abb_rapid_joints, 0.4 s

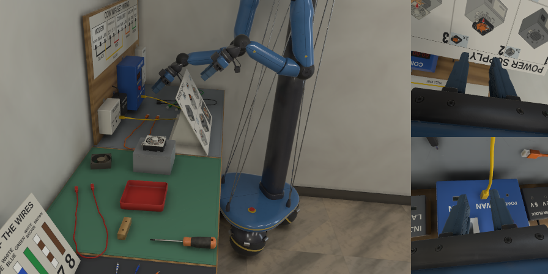R joints 2 0 85 0 -42 2, 584 -235 111, 68 -3 -73, 6 100 1, 34. L joints -15 -22 138 0 -71 0, 426 121 298, 68 -18 -71, 26 96 0, 34. Torso joints 838. Base. Camera 955 1628 805, -31 -83 -46, -95 31 6
T_ROB_R: MoveAbsJ [2.1,0.3,84.8,-0.2,-42.3,1.5], vmax, fine, tool0;
T_ROB_R: g_MoveTo 33.8;
T_ROB_L: MoveAbsJ [-15.4,-21.9,137.8,-0.2,-71.1,0.0], vmax, fine, tool0;
T_ROB_L: g_MoveTo 33.6;
Set_torso [837.7];
Set_base [0.0,0.0,0.0];

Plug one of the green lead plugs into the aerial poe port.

T_ROB_R: MoveAbsJ [11.3,-3.1,87.6,23.3,-47.3,-34.8], vmax, fine, tool0;
T_ROB_L: MoveAbsJ [-15.4,-21.8,137.7,-0.3,-71.1,0.1], vmax, fine, tool0;
Set_base [0.1,0.0,0.0];
